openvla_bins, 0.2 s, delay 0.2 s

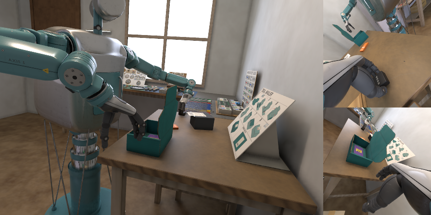R -112 90 525, -4 96 27, 79 -13 60, 83, tips 15 -2 125, 21 96 125, 4 97 126. L 146 37 1327, -8 97 24, 35 -19 92, 38, tips 15 -19 124, 21 -72 126, 4 -73 125. Base. Camera 1152, 8 -97 -23

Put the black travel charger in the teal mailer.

128 128 128 128 128 128 222 128 128 128 128 128 128 128 128 128 128 128 128 128 128 128 54 128 123 127 128 131 127 128 127 128 128 128 128
